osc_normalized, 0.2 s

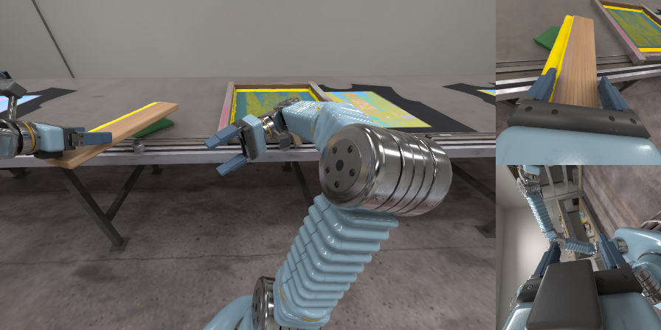R 328 -282 99, 22 95 -24, -5 -23 -97, 76. L 633 -113 111, 40 -80 -45, -90 -44 0, 82. Camera 31 -65 363, 53 -58 -62, -73 -68 0

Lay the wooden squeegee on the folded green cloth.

[0.000, 0.000, 0.000, 0.000, 0.000, 0.000, -0.61, 0.231, -0.203, -0.015, -0.008, -0.004, 0.161, -0.53]
